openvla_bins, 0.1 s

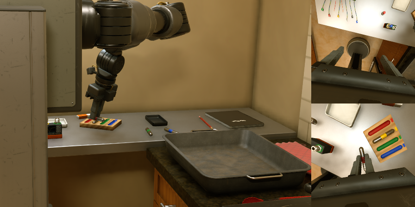R -213 40 1824, -30 88 38, 55 -17 82, 12. L -469 -155 1536, -4 97 23, 95 -4 30, 110. Camera 537, 4 -97 -23

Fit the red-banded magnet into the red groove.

127 127 133 128 142 131 1 128 128 128 128 128 128 255
